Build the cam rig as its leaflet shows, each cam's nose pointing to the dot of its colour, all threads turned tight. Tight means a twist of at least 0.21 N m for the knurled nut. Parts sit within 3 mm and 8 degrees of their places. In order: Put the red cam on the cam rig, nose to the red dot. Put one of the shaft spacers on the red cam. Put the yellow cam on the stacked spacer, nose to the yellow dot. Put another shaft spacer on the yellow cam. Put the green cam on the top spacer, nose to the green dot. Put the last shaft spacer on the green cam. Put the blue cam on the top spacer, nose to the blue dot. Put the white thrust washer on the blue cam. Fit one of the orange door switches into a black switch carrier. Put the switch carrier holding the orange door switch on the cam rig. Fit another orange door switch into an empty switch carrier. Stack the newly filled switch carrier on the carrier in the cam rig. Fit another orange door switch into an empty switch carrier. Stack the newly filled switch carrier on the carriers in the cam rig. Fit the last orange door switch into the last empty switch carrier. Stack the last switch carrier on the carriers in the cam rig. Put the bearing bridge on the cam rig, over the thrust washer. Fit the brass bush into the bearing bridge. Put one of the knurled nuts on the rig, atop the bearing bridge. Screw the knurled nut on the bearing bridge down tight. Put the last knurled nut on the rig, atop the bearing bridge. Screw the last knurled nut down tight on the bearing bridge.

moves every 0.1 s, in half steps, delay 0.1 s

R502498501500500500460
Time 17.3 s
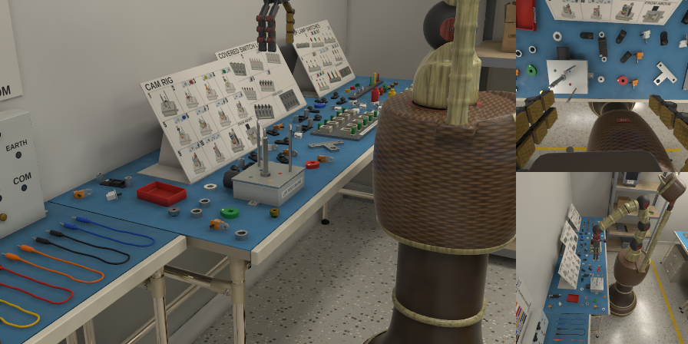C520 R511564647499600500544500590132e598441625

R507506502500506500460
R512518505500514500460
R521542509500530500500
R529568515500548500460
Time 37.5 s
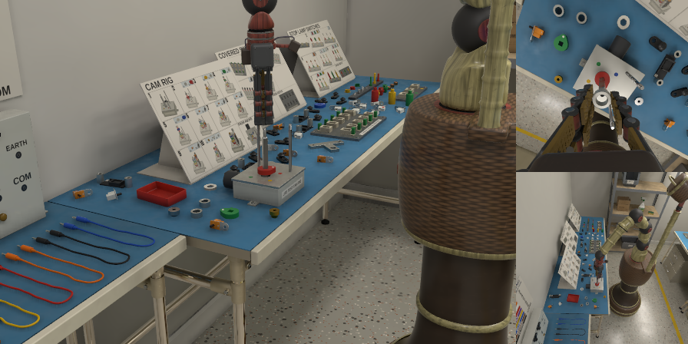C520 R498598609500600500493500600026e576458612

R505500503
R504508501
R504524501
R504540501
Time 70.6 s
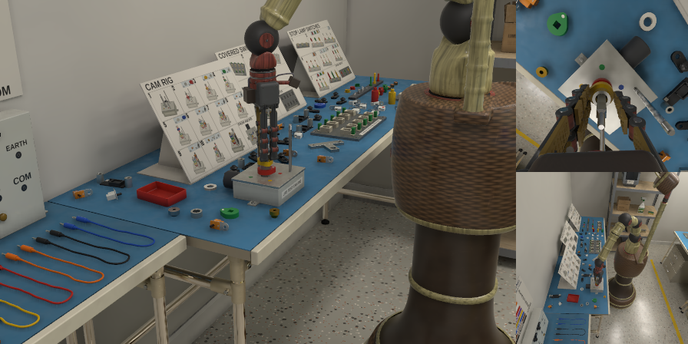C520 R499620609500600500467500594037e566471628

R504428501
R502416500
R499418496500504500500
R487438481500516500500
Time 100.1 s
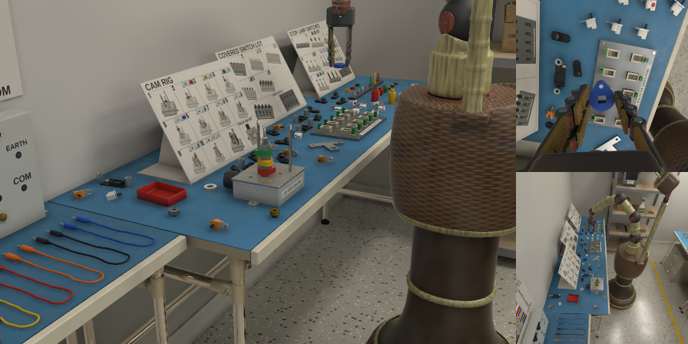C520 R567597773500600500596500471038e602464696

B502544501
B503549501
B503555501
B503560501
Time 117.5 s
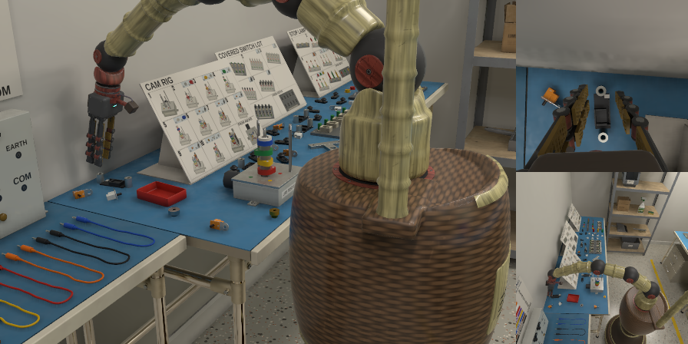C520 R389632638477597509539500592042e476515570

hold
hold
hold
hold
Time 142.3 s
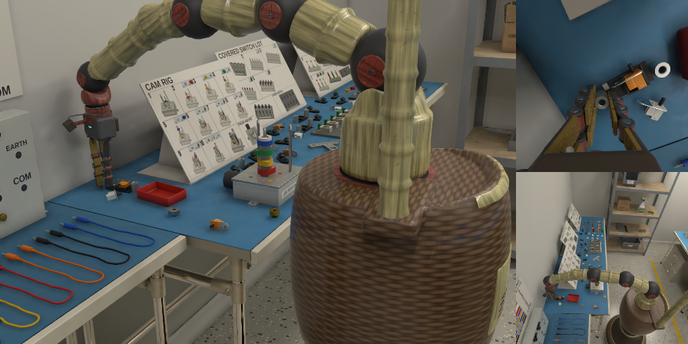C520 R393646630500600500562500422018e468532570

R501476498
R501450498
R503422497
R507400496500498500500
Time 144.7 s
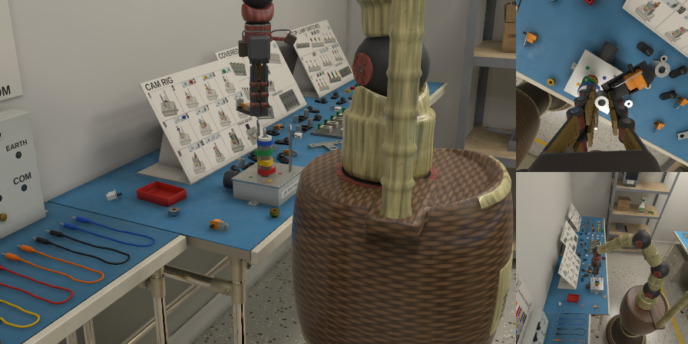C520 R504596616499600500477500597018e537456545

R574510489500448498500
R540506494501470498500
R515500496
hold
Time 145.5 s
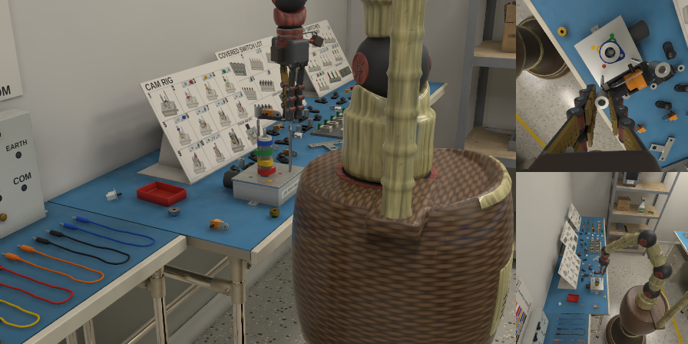C520 R517598615500600500446500584018e540455544

R501512498
R500516498502498500500
R501534496
R501550498
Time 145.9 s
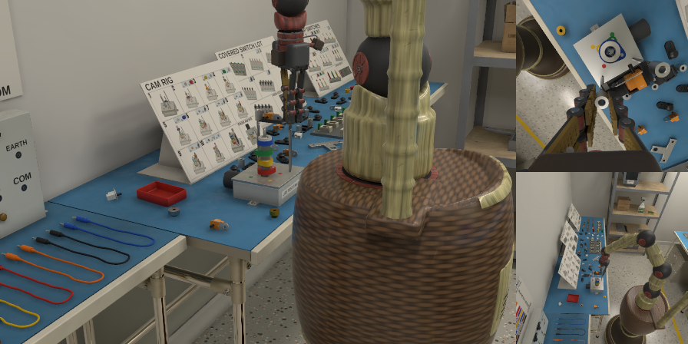C520 R517601615500600500446500584018e539457547

R502568500
R504570499
R503572497
R501570498
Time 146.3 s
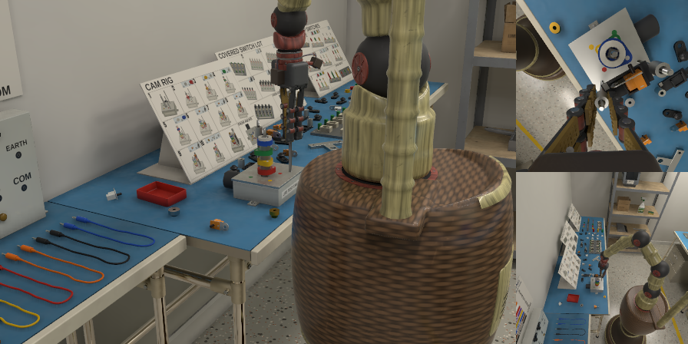C520 R517615615500600500446500584018e536464556

R501570498
R501566498
R501550498
R501528498
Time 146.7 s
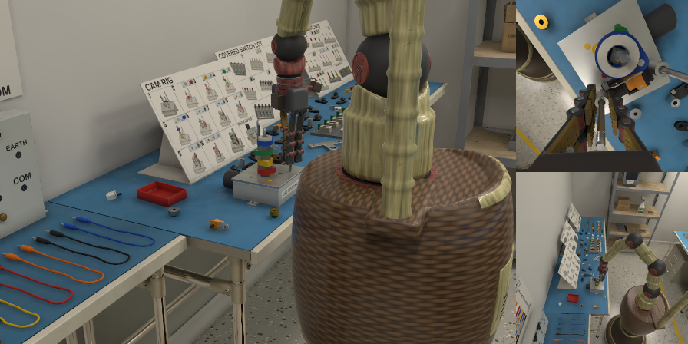C520 R517630615500600500446500584018e533472564

R501508498
hold
hold
R501498498500500500510
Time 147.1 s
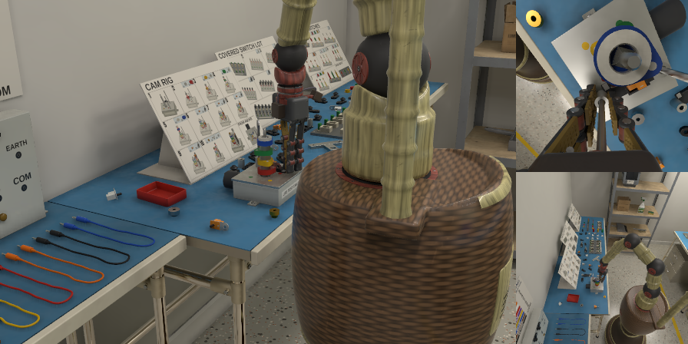C520 R517632615500600501446499584018e533473565

hold
hold
hold
hold
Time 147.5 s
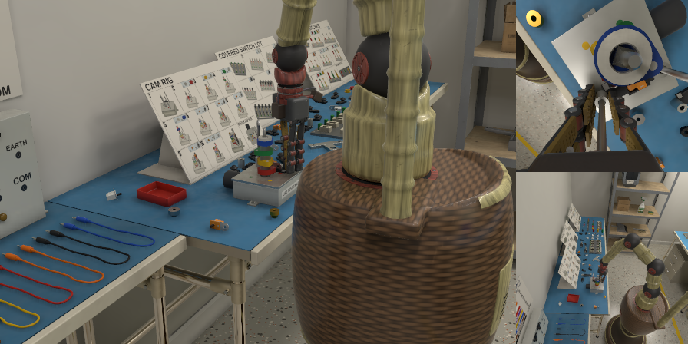C520 R517632615500600501446499584027e533473565

hold
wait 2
R501486498500500500509
R501470498
R502444500
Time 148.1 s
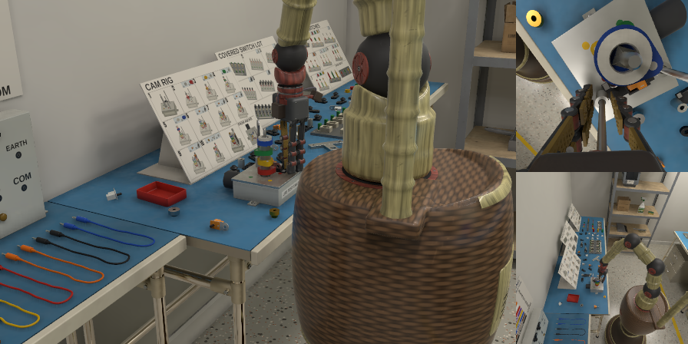C520 R517631615500600501446499584028e534471563

R501424498
R500406498
R500402498
R500404498
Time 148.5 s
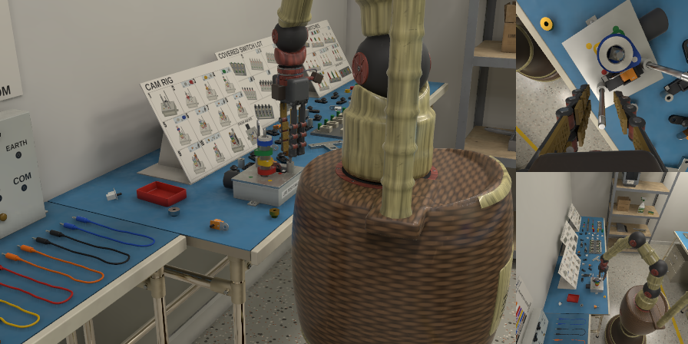C520 R517616615500600501446499584037e537462553

R499412496498502500500
R488430485498510499500
R473452468498518499500
R448472443495532497500
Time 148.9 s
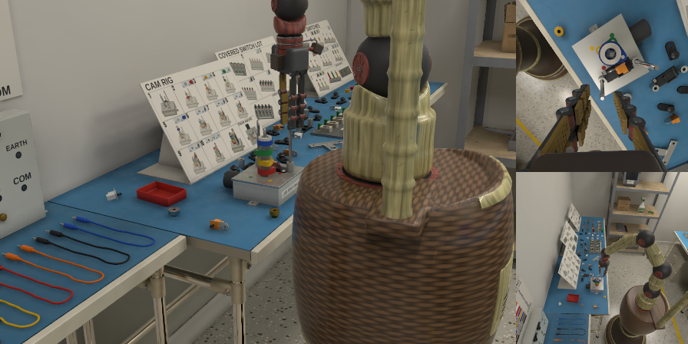C520 R515600613500600501450500586037e539455543

R428488421493544498500
R418512407491552498500
R418536405491552498500
R421562409490552501500
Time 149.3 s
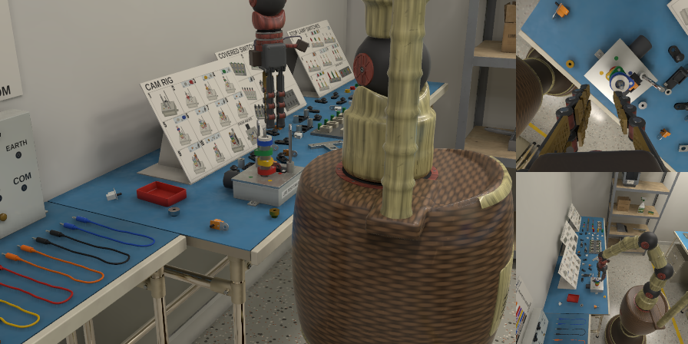C520 R501600597502600496479504598037e533454538

R424580412490550501500
R426590414492550502500
R427592416493548504500
R429590417493546504500
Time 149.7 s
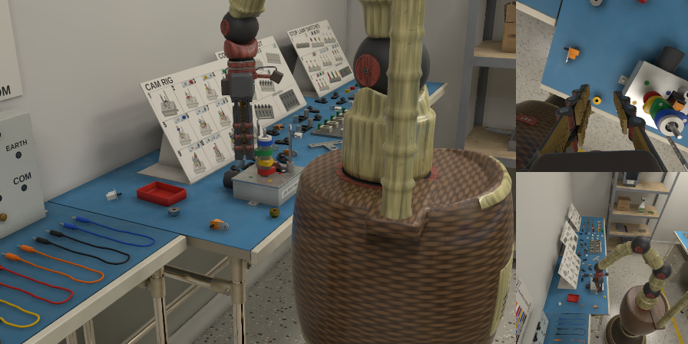C520 R484617580500600491514509599037e520462542

R435582424493542504500
R452562442495532505500
R470538464497522505500
R488514485
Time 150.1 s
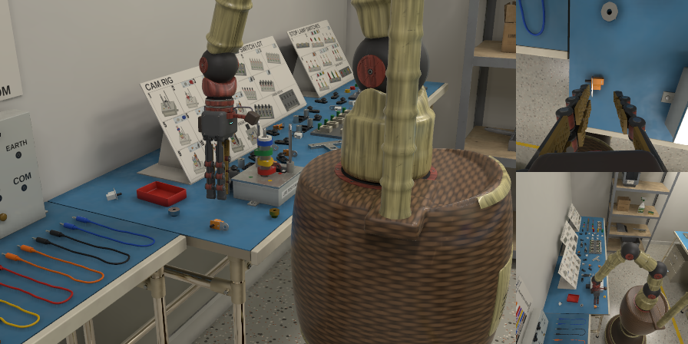C520 R472632566496599488539513591037e509470544

hold
hold
hold
hold
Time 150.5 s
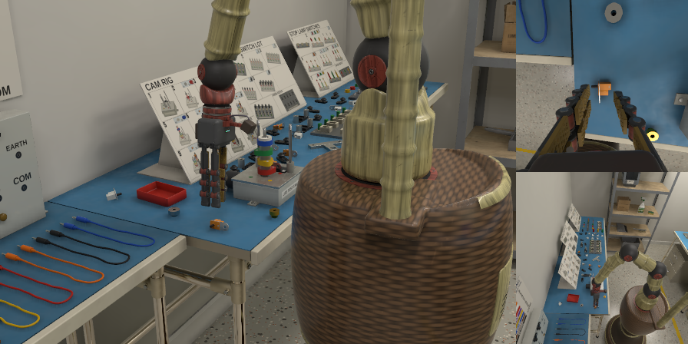C520 R471633565494599487541514590037e509470544

hold
R502500500
hold
hold
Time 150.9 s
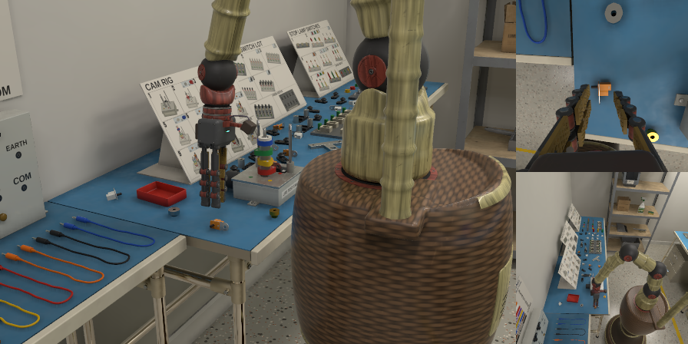C520 R471634565494599487541514590037e509471544

hold
R500510500500502500500
R500524498500504500500
R500542498500504500500
R500548500500504502500
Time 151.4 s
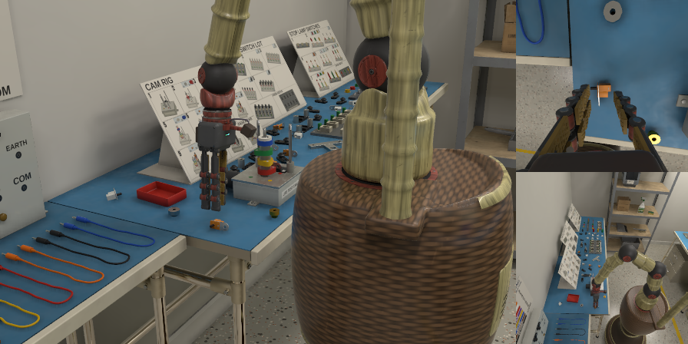C520 R471637565494599487542514589037e506474546

R501540498
R502522500
hold
hold
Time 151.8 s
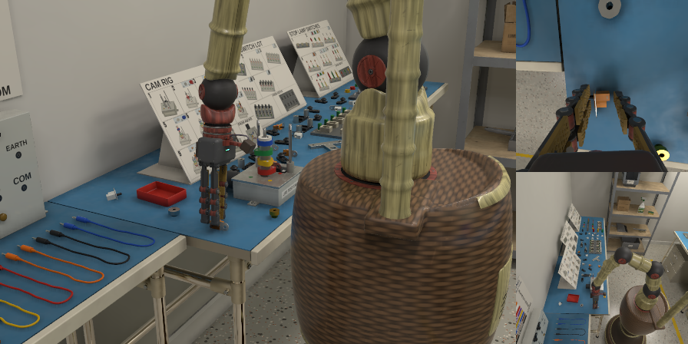C520 R471645565494599487544514589037e504479548

hold
hold
R502498500500500500478
hold
hold
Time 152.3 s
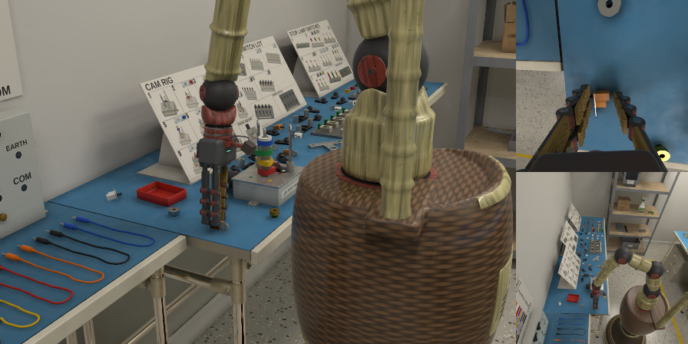C520 R471645565494599487544514589037e504479548

hold
hold
hold
hold
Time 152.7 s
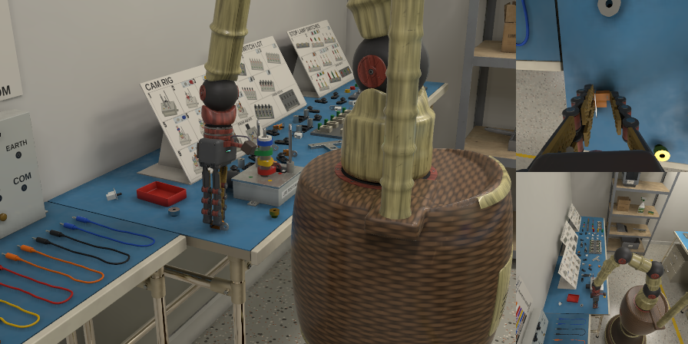C520 R471645565493599487544514589025e504479548

hold
R500496498
R500486498
R502474500
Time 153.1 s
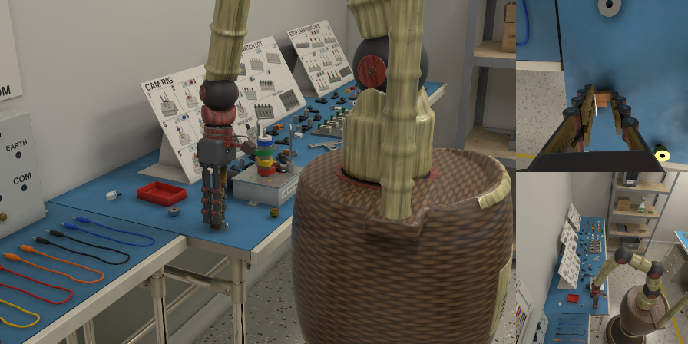C520 R471644565494599487544514589024e504478548

R502452500
R498436500500496500500
R480434511502480500500
R462444522503458497500
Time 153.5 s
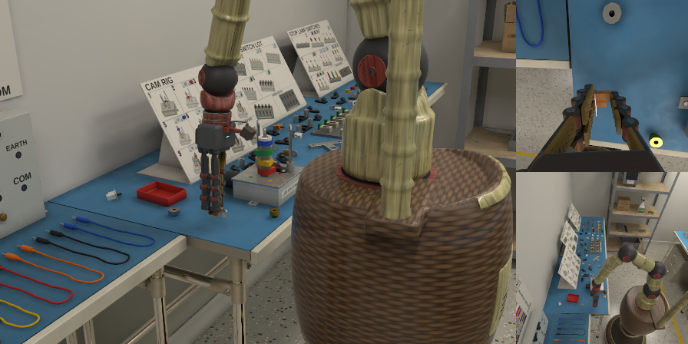C520 R470633566494599488539514591024e508471544

R434458540505430497500
R416468550508412498500
R410478552508406500500
R419484548507412504500
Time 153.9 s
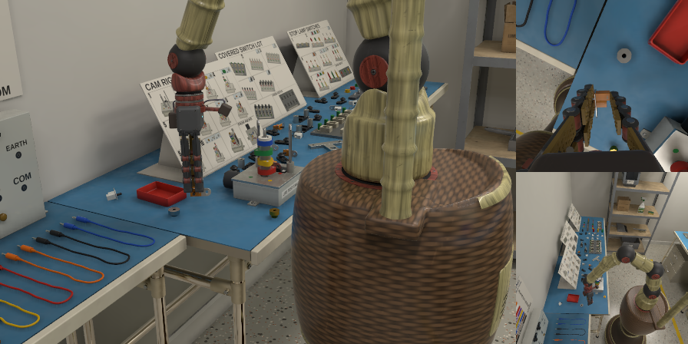C520 R454626575502600491484509598024e501472544

R442488533505436505500
R468490521505462503500
R487492507503482503500
hold
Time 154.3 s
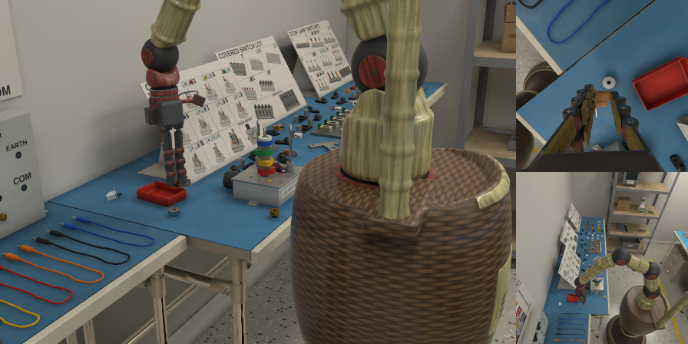C520 R445625581503600495453506588024e497475544

hold
hold
R500498500
B500498500
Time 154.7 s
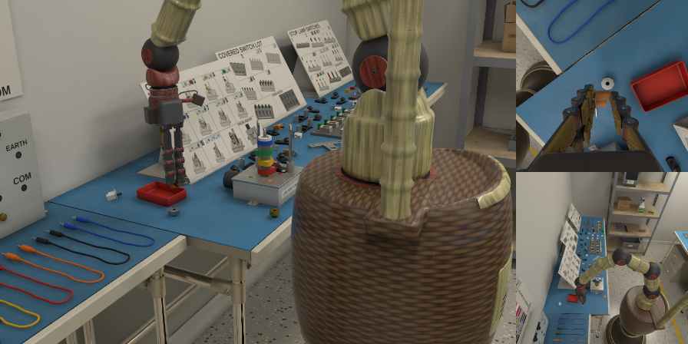C520 R445625581502600495453506588024e497475544

B500494500
B499488500
B499483500
B498478500
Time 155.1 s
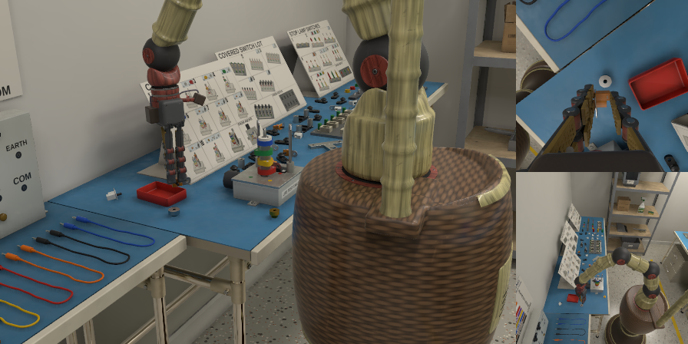C520 R447625584502600495453505588024e499475548

B498473500
B498468500
B497464500
B497460500
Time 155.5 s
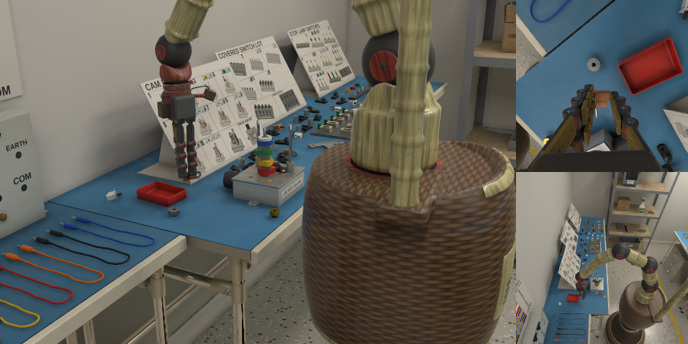C520 R453625595502600495453506588024e505475559

B497455500
B497451500
B496447500
B496444500
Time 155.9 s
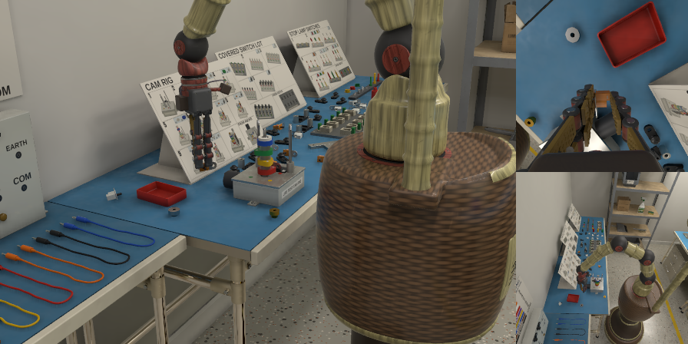C520 R462625612502600495453506588024e514475576

B496440500
B495437500
B495435500
B495433500
